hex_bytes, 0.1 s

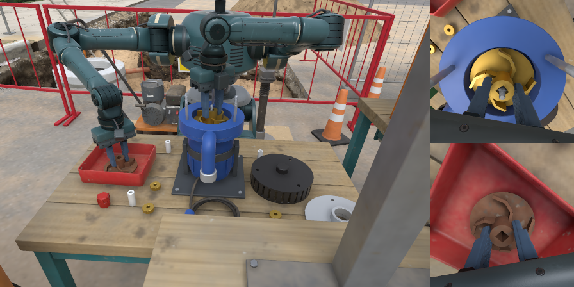R -284 502 692, 0 100 1, -72 0 -69, 31. L -1 322 677, -1 100 0, 79 1 61, 32. Base. Camera 1260, 1 53 85, 100 -3 0

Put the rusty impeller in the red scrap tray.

800800800800800800FFF800800800800800800FF5800800800
